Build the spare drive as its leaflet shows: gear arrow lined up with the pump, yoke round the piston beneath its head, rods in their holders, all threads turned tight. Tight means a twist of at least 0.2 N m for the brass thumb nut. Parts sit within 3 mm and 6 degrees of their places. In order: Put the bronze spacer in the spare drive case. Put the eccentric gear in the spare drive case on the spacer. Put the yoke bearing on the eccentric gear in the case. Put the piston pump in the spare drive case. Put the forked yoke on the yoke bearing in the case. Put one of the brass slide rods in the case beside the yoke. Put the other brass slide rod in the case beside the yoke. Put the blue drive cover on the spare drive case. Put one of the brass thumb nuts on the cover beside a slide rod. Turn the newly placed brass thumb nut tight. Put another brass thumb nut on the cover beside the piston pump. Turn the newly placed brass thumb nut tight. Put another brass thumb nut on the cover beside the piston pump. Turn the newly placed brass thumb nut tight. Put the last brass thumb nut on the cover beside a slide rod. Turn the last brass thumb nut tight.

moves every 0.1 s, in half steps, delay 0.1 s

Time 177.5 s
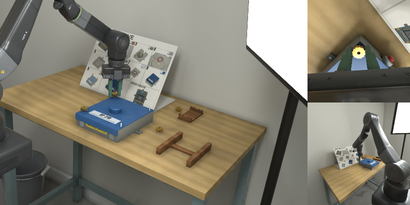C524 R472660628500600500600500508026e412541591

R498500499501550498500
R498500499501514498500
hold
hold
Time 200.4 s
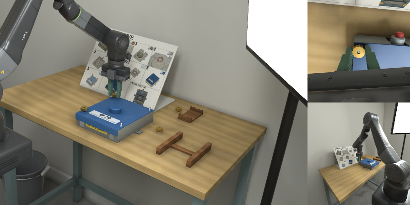C524 R472661627500600500591500459026e412541591

hold
R498498499500500500514
hold
hold
hold
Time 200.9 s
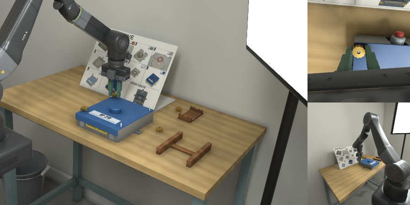C524 R472661627500600500591500458036e412541590

hold
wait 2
R498478499
R498458499
R498452499
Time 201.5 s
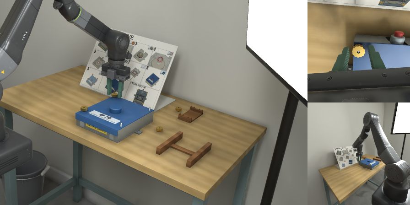C524 R472658627500600500591500458040e411540589

R498458499
R498474499
hold
hold
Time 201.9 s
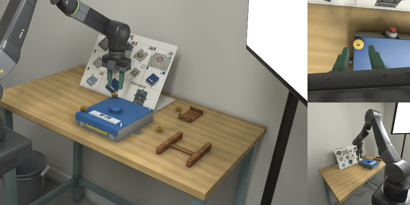C524 R472651627500600500591500458040e409538587

hold
hold
B499495500
B498485500
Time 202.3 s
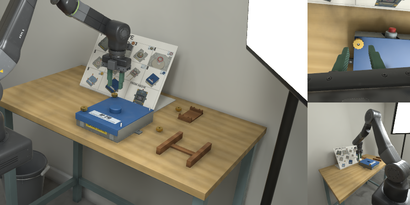C524 R472651627500600500591500458040e409538586

B497475500
B497465500
B496456500
B495449500
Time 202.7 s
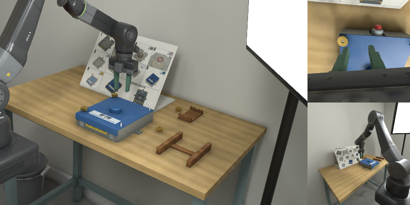C524 R484651618500600500591500458040e421538577

B494443500
B493438500
B493435501
B493434501
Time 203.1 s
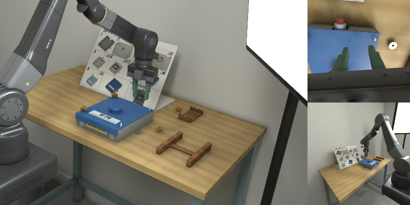C524 R505651601500600500591500459040e441538560

B493435500
B493437500
R497498500 B493440500
B494445500
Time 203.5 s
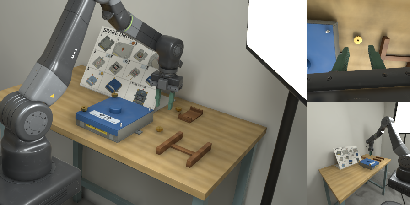C524 R527651583500600500591500459040e463538543

B495451500
B496459500
B496468500
B497478500
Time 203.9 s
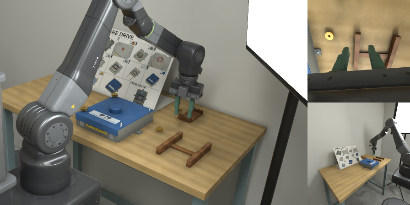C524 R541651572500600500591500459040e478538531

B499489500
hold
hold
hold
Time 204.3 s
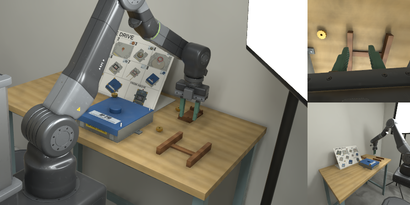C524 R543651570500600500591500459040e480538529

hold
R499480504500490500500
R497466513500476500506
R497474529501446498500
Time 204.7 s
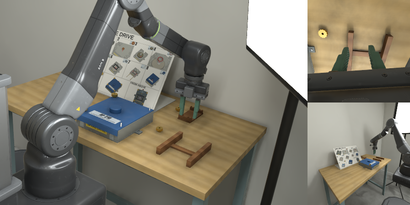C524 R543647572500600500594500467040e479537529

R497496541500418500500
R497508550500404500500
R496512551500400500500
R496514551500398500500
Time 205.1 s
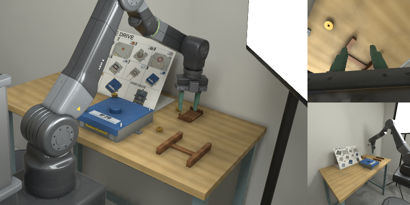C524 R543648582500600500594500534046e480540535

R498514553500398500500
R496514551500398500500
R496514551500398500500
R497514550502400501500
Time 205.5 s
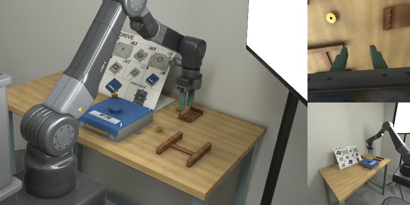C524 R542651594500600499543500590046e481546542

R496514551502400501500
R496512551501398498500
R496512551501398498500
R499514551500398500500
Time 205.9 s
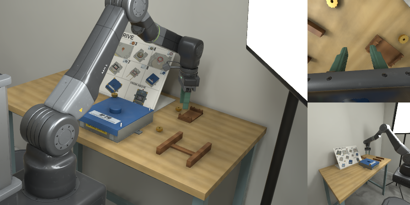C524 R542655605500600500468500595046e482551549

R499514551500398500500
R496514551500398500500
R496514551501398498500
R499514551501398498500
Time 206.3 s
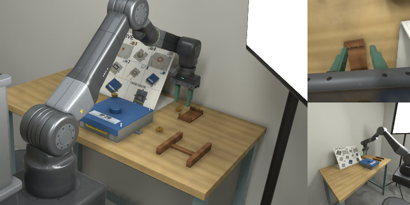C524 R542658617500600500410500545046e483559557

R497514550500400500500
R497514550500400500500
R497514550500398500500
R497518550500400500500
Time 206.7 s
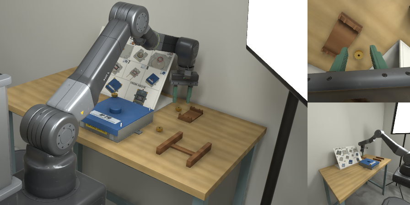C524 R541661629500600500405500469046e484568564

R497526547501410498500
R498534530503438500500
R498538514502468501500
R499524504500488500500
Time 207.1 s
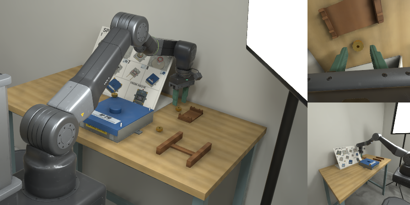C524 R541669636500600500430500428046e485576570

hold
R498498499501500498500
hold
hold
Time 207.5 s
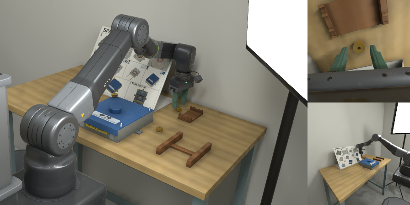C524 R541670636500600500431500427046e485577570

R498508496
R498516496
R500518497
R500514497
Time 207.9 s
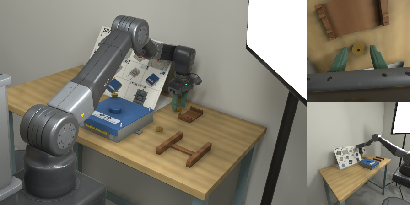C524 R541673636500600500431500427046e486578571

R500508497
R498504499499500502500
hold
R498500499500500500460
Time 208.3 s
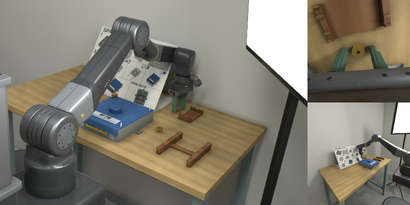C524 R541674636500600500431499427046e486579571

R500498497500500500460
R498498499500500500460
hold
R498498499501500498460
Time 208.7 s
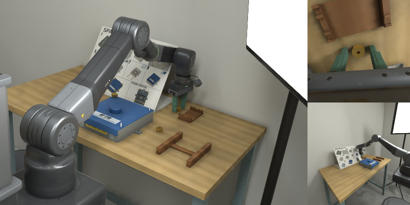C524 R541674636500600499431499427027e486579571

R500498497500500500474
hold
hold
hold
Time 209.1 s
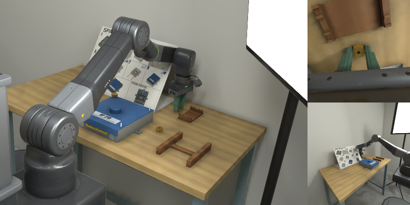C524 R541674636500600499431499427026e486579571

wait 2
R500474500503500500500
R500450500
R498428499
R498418499
R500410497
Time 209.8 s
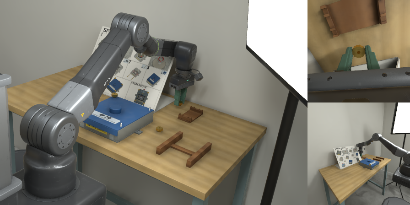C524 R541663636500600501431500427026e484572568

R500410497
R500410497
R497412497500498500500
R494412492500490500500
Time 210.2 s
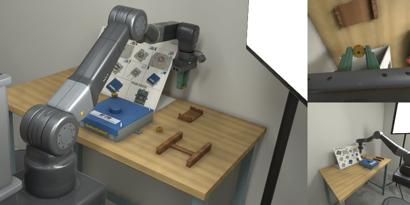C524 R541643636500600501431500427026e483567565

R487416484500480500500
R473424473498464499500
R462436461498450499500
R455452454500440500500
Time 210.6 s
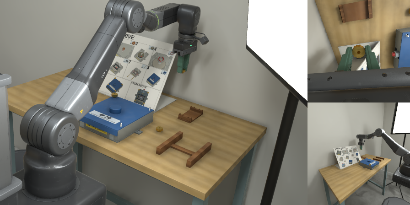C524 R537626632500600500448500415026e478556558

R451466449500432500500
R445480444500422500500
R439492439498416499500
R437506435498414499500
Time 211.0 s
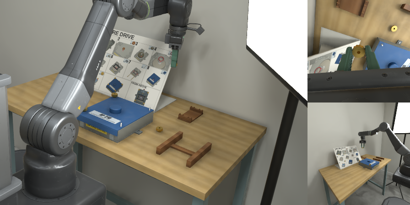C524 R526620620500600501501501400026e469543546

R437518435500414500500
R442540441500420500500
R449562449498430499500
R464578465497452500500
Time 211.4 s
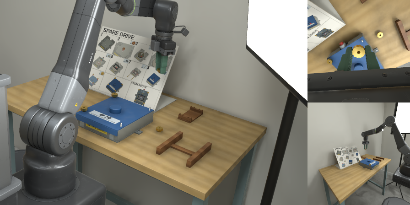C524 R513627607501600501559500419026e461535536

R481584479499472502500
R491586489
R497582495501496498500
R498568499
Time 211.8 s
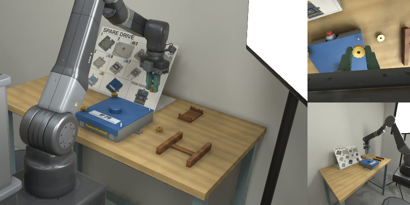C524 R509646603500600500573500432026e463538541

R498550499
R498526496
R500506497
hold
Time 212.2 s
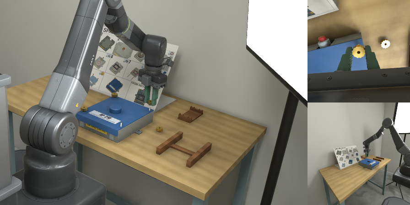C524 R509655603501600500573499432026e464540544

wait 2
R498498499
R498500499499500502500
R498506499
R498510499
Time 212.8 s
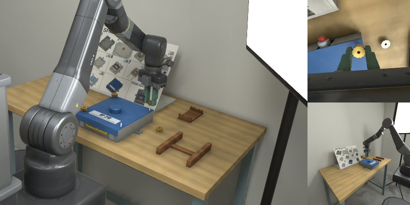C524 R509656603500600499573499432026e465541545

R497510497
R497508497
R500510497
R501510498
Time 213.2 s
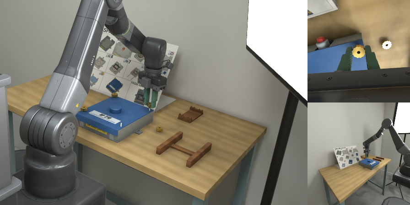C524 R509658603500600499573499432026e465541546

R498510499
R498506499
hold
hold
